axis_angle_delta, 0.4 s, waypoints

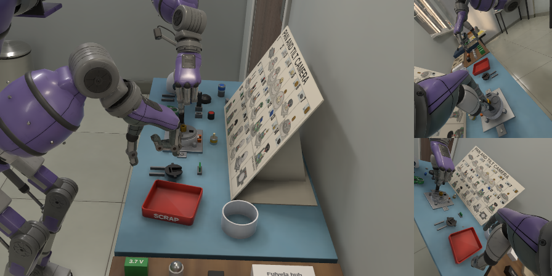R 536 -246 153, 0 0 -100, 82 57 -1, 46, tips 15 5 124, 15 88 125, 7 44 74, -10 40 66. L 520 54 90, 0 -4 -100, -24 97 -4, 0, tips 15 -39 124, 16 -55 125, 6 -45 64, -10 -42 58. Base. Camera 721 -887 633, -11 83 -55, 98 17 6

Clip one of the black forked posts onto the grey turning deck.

right position: 0.0 0.0 0.0; thumb: 0.0 0.0 0.0; index: 0.0 0.0 0.0; middle: 0.0 0.0 -0.1; ring: 0.0 0.0 0.0
left position: 0.0 0.1 -0.6; thumb: 0.3 -2.2 -0.9; index: 0.4 2.2 -1.0; middle: 0.0 0.0 -0.1; ring: 0.0 -0.1 -0.1
